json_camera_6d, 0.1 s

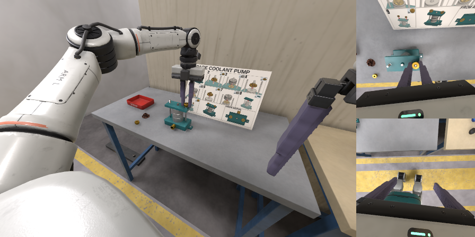R 204 97 148, 0 82 57, 78 36 -52, 128. L 40 -72 570, 0 82 57, 92 22 -32, 23. Base. Camera 407, 0 -82 -57
{"right": {"position": [0.204, 0.097, 0.148], "rotation": [0.631, -0.443, 0.637, 0.776, 0.360, -0.518], "gripper": 0.128}, "left": {"position": [0.040, -0.072, 0.570], "rotation": [0.390, -0.524, 0.757, 0.921, 0.222, -0.320], "gripper": 0.023}, "base": [0.000, 0.000, 0.000]}

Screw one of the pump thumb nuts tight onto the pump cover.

{"right": {"position": [0.204, 0.097, 0.148], "rotation": [0.631, -0.442, 0.638, 0.776, 0.360, -0.518], "gripper": 0.128}, "left": {"position": [0.040, -0.072, 0.571], "rotation": [0.763, -0.368, 0.532, 0.647, 0.435, -0.627], "gripper": 0.014}, "base": [0.000, 0.000, 0.000]}
